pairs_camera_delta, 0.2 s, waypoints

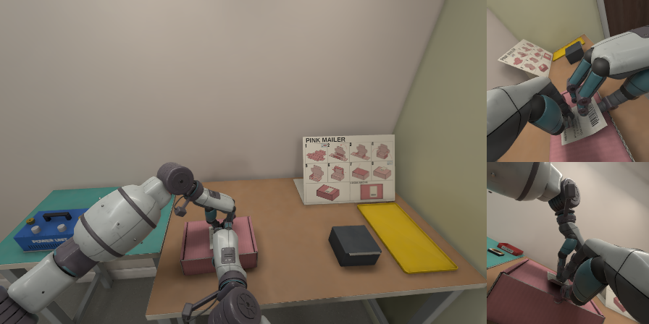R -64 250 679, -11 23 97, -1 -97 23, 18, tips 21 36 153, 30 74 155, 6 75 154. L -73 224 742, 0 85 53, -95 16 -26, 0, tips 20 -51 152, 30 -63 154, 6 -61 153. Base. Head 9 32. Camera 686, 0 -85 -53

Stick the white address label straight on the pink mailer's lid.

R: position x=+0 y=+5 z=-10 rotation rx=-0.1 ry=-0.1 rz=+0.0 grip=+1 thumb thumb_x=+1 thumb_y=-1 thumb_z=+0 index index_x=+0 index_y=+1 index_z=+0 middle middle_x=+0 middle_y=+1 middle_z=+0 | L: position x=-1 y=+6 z=+3 rotation rx=+0.1 ry=-0.2 rz=+0.4 thumb thumb_x=+3 thumb_y=-14 thumb_z=-5 index index_x=-1 index_y=+9 index_z=-4 middle middle_x=+0 middle_y=+2 middle_z=-1 | base forward=+0 left=+0 turn_left=+0.0
